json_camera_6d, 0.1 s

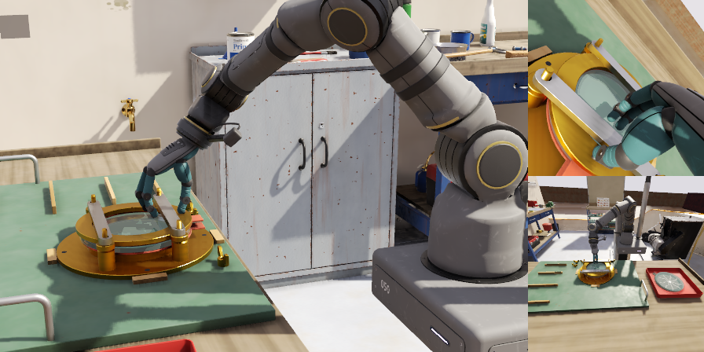R -157 53 1229, 1 96 26, -95 9 -28, 32, tips 12 17 104, 18 61 105, 3 61 105. Base. Camera 476, -1 -96 -29
{"arm": {"position": [-0.157, 0.053, 1.229], "rotation": [0.296, 0.247, -0.923, -0.955, 0.091, -0.282], "gripper": 0.032, "thumb": [0.012, 0.017, 0.104], "index": [0.018, 0.061, 0.105], "middle": [0.003, 0.061, 0.105]}, "base": [0.000, 0.000, 0.000]}

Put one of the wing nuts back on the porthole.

{"arm": {"position": [-0.156, 0.040, 1.225], "rotation": [0.296, 0.247, -0.923, -0.955, 0.091, -0.282], "gripper": 0.032, "thumb": [0.012, 0.016, 0.104], "index": [0.018, 0.062, 0.105], "middle": [0.004, 0.062, 0.105]}, "base": [0.000, 0.000, 0.000]}
